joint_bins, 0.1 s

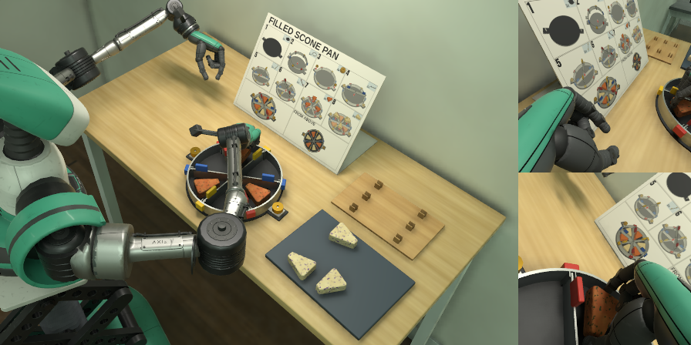R joints 96 32 -93 94 73 -46 21, 567 27 907, 6 6 -100, 67 74 8, 39, tips 15 8 125, 15 81 126, 7 43 69, -10 41 61, -21 40 56. L joints 73 43 -36 53 103 -85 -10, 616 283 982, -31 -60 -74, -90 44 2, 9, tips 15 -30 124, 16 -64 125, 6 -43 74, -10 -40 66, -21 -39 60. Torso joints 218. Base. Camera 64 -899 2002, 35 57 -75, 86 -51 1

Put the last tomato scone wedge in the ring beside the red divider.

126 127 127 127 126 129 128 63 128 128 128 128 128 128 128 128 128 128 128 128 128 128 128 128 128 128 128 128 128 128 24 128 128 128 128 128 128 128 128 128 128 128 128 128 128 128 128 128 128 128
